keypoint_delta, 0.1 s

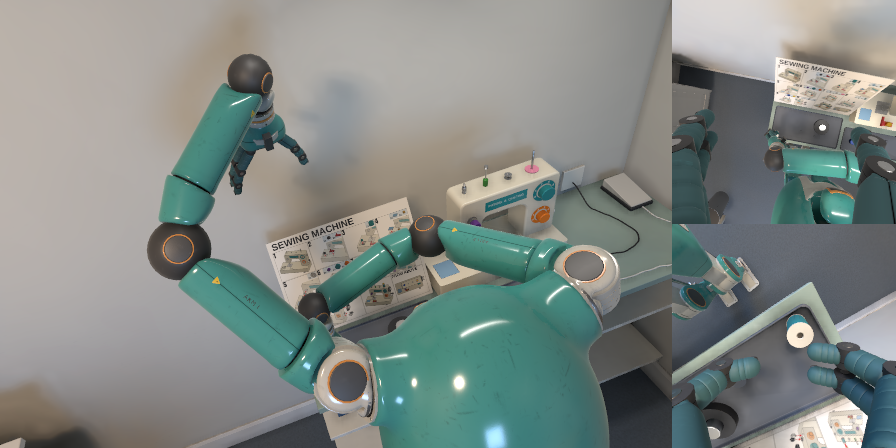R -184 1043 654, 1 100 0, -98 1 21, 40, tips 0 -29 130, 12 28 130, -12 28 131. L -228 534 797, -14 96 24, 90 3 43, 126, tips 0 75 145, 12 -74 147, -12 -74 147. Base. Camera 1136, -11 65 75, 99 17 0

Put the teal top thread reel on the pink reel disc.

R486509486494500502503499500t500500500i500500500m500500500 L500500500 B500500500
